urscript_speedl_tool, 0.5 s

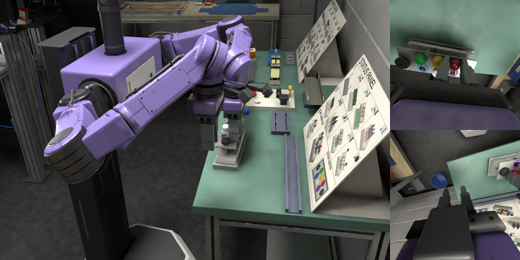R 15 490 816, 0 100 0, 25 0 97, 28. L 91 583 1006, 1 100 0, -24 0 -97, 28. Camera 672, -2 49 87, 100 4 0

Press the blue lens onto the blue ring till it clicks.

speedl(in_tool([0.000, 0.000, 0.000, 0.00, 0.00, 0.00]), a=5) # right
rq_move(179) # right
speedl(in_tool([-0.001, -0.024, -0.075, 0.00, 0.00, 0.00]), a=5) # left
rq_move(179) # left
